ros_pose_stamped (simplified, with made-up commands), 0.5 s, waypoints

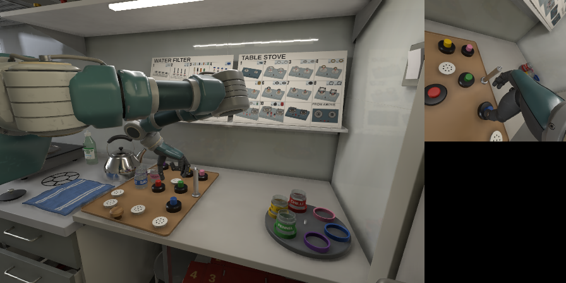R 454 -149 978, -1 -1 -100, 66 -75 0, 60, tips 15 9 124, 24 84 126, 7 85 126, -10 40 66, -21 39 60. Base. Camera -174 -502 1303, 92 29 -27, 31 -95 0
pose: {position: {x: 0.4543, y: -0.1491, z: 0.9779}, orientation: {x: 0.936, y: 0.352, z: -0.004, w: 0.001}}
gripper: {position: 0.0605}
thumb: {thumb_x: 0.0148, thumb_y: 0.0090, thumb_z: 0.1243}
index: {index_x: 0.0237, index_y: 0.0839, index_z: 0.1256}
middle: {middle_x: 0.0068, middle_y: 0.0849, middle_z: 0.1258}
ring: {ring_x: -0.0097, ring_y: 0.0397, ring_z: 0.0657}
little: {little_x: -0.0209, little_y: 0.0390, little_z: 0.0599}
base: {forward: 0.0000, left: 0.0000, turn_left: 0.000}

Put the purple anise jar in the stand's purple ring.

pose: {position: {x: 0.5491, y: 0.0322, z: 0.9667}, orientation: {x: 0.819, y: 0.574, z: -0.001, w: 0.001}}
gripper: {position: 0.0607}
thumb: {thumb_x: 0.0149, thumb_y: 0.0091, thumb_z: 0.1244}
index: {index_x: 0.0236, index_y: 0.0841, index_z: 0.1256}
middle: {middle_x: 0.0068, middle_y: 0.0851, middle_z: 0.1258}
little: {little_x: -0.0206, little_y: 0.0390, little_z: 0.0601}
base: {forward: -0.0001, left: 0.0000, turn_left: 0.000}
